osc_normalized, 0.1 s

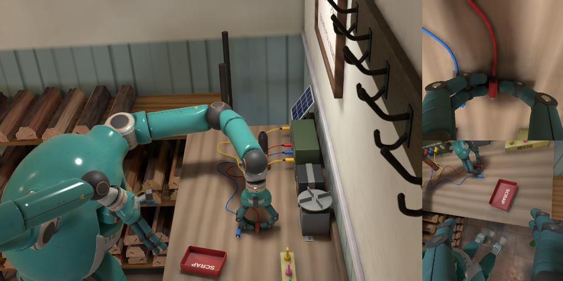R 361 -122 173, 36 46 -81, 47 -84 -26, 126, tips 0 -75 146, 12 74 147, -12 74 147. L 563 127 -1, 1 -7 -100, 97 23 -1, 17, tips 0 18 129, 12 -17 130, -12 -15 131. Base. Camera 975 -1132 1141, -33 78 -52, 93 35 -8

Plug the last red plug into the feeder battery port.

[0.000, 0.000, 0.000, 0.000, 0.000, 0.000, -1.00, 0.000, 0.000, 0.000, 0.000, 0.000, 0.000, 0.000, 0.000, 0.000, 0.000, 0.000, 0.000, 0.000, 0.000, 0.000, 0.83, 0.000, -0.010, 0.001, 0.000, 0.013, 0.001, 0.000, 0.009, 0.000, 0.000, 0.000, 0.000]
